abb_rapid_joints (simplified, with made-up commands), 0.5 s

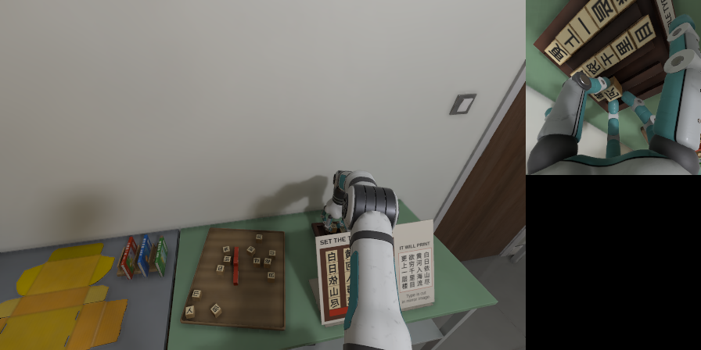R joints 24 63 60 0 57 -109, 696 -284 66, 0 0 -100, 9 100 0, 27, tips 0 -22 147, 102 -33 138, 13 18 146, -12 17 146, -105 -34 136. Torso joints 693. Base. Camera 30 167 876, 80 -16 -58, -20 -98 0
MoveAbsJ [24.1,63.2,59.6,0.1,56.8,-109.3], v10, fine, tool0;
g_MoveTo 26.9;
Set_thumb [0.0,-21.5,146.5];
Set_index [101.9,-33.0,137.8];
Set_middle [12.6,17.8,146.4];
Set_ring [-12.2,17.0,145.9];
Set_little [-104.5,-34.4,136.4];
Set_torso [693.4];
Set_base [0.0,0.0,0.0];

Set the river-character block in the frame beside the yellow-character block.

MoveAbsJ [24.1,63.9,59.3,0.1,56.5,-109.3], v20, fine, tool0;
g_MoveTo 12.4;
Set_thumb [0.0,-17.8,144.6];
Set_index [101.6,-32.9,138.0];
Set_middle [11.4,15.6,145.5];
Set_ring [-11.2,14.6,144.7];
Set_little [-107.2,-34.4,133.7];
Set_base [0.1,0.0,0.0];
